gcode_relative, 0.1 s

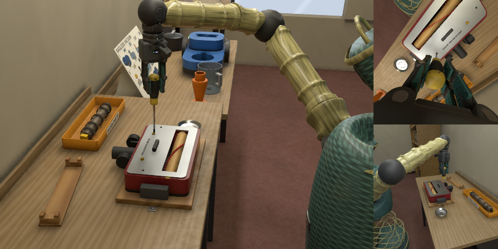R 676 -289 206, 0 0 -100, 90 44 0, 31. Camera 432 1051 744, 9 -89 -44, -99 -11 2

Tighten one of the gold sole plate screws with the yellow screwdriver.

G91 G1 X-0.5 Y0.5 Z0.0 A0.0 B0.1 C-11.5 S21.4
